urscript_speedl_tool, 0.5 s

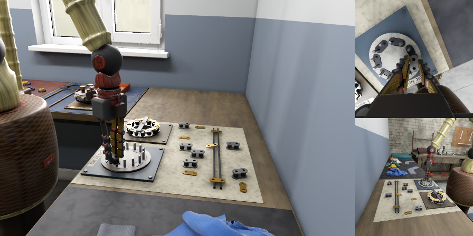R -181 401 712, 0 100 0, -54 0 -84, 22. Base. Camera 1261, 1 37 93, 100 -4 0

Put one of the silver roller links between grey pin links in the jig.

speedl(in_tool([0.000, 0.000, 0.019, 0.00, 0.00, 0.00]), a=5)
rq_move(255)
set_base([0.000, 0.000, 0.000])
